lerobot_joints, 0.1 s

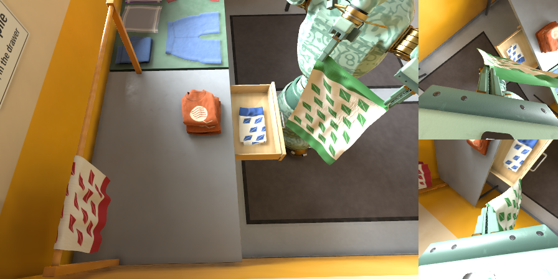R joints 131 5 -75 90 143 -138 53, 445 22 1286, 53 -6 -85, -84 11 -53, 2. L joints 141 48 -96 88 163 -130 85, 476 263 1290, 20 -11 -97, -13 -99 9, 2. Torso joints 311. Base. Camera 1122 112 1896, -31 -27 -91, -65 76 -1
{"right_j1.pos": 131.2, "right_j2.pos": 4.9, "right_j3.pos": -75.5, "right_j4.pos": 89.5, "right_j5.pos": 143.4, "right_j6.pos": -137.9, "right_j7.pos": 53.4, "right_grip.pos": 2, "left_j1.pos": 141.2, "left_j2.pos": 47.5, "left_j3.pos": -95.8, "left_j4.pos": 88.2, "left_j5.pos": 163.3, "left_j6.pos": -130.2, "left_j7.pos": 85.4, "left_grip.pos": 2, "t1.pos": 311.4, "forward.pos": 0.0, "left.pos": 0.0, "turn_left.pos": 0.0}

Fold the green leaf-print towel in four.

{"right_j1.pos": 131.2, "right_j2.pos": 5.0, "right_j3.pos": -75.5, "right_j4.pos": 89.6, "right_j5.pos": 143.4, "right_j6.pos": -138.0, "right_j7.pos": 53.4, "right_grip.pos": 0, "left_j1.pos": 141.2, "left_j2.pos": 47.4, "left_j3.pos": -95.9, "left_j4.pos": 88.1, "left_j5.pos": 163.3, "left_j6.pos": -130.4, "left_j7.pos": 85.5, "left_grip.pos": 3, "t1.pos": 311.4, "forward.pos": 7.6, "left.pos": 8.4, "turn_left.pos": -1.1}
